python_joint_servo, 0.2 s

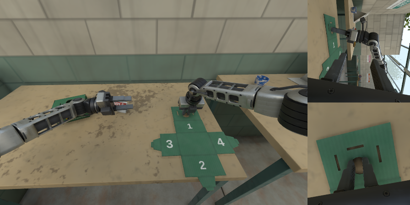R joints 81 19 -103 60 -100 59 39, 602 -124 16, 26 3 -97, 13 -99 0, 16. L joints 45 49 -61 74 164 -58 149, 514 151 142, 21 -98 0, -24 -5 97, 50. Torso joints 407. Base. Camera 124 8 489, 75 7 -65, 9 -100 0
right.servo_j([1.408, 0.330, -1.805, 1.052, -1.737, 1.036, 0.680])
right.gripper.move(0.016)
left.servo_j([0.791, 0.857, -1.066, 1.293, 2.860, -1.017, 2.608])
left.gripper.move(0.050)
torso.move(0.407)
base.move(0.000, 0.000, 0.000)

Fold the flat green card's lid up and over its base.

right.servo_j([1.445, 0.354, -1.808, 1.141, -1.764, 1.049, 0.745])
right.gripper.move(0.019)
left.servo_j([0.779, 0.829, -1.053, 1.281, 2.838, -1.010, 2.609])
torso.move(0.408)
